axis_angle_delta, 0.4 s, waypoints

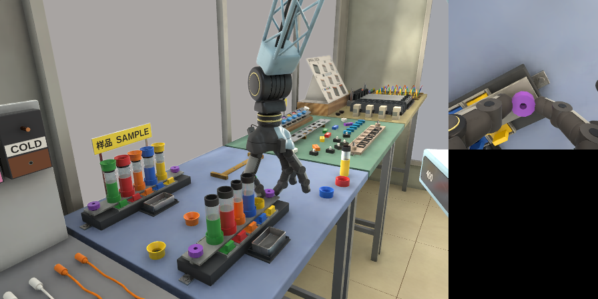R 521 -121 62, 0 0 -100, -80 -60 0, 23, tips 0 -24 175, 30 94 176, 0 22 178, -30 96 176. Base. Camera 428 648 426, 25 -92 -31, -97 -25 -4

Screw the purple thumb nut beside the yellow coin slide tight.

position: -0.1 0.0 -0.1; rotation: 0.00 0.01 -1.00 32.8; gripper: 0.8; thumb: 0.0 1.4 -0.5; index: 0.0 0.0 0.0; middle: 0.0 -2.3 -0.9; ring: 0.0 -0.1 0.0
base: 0.0 0.0 0.0
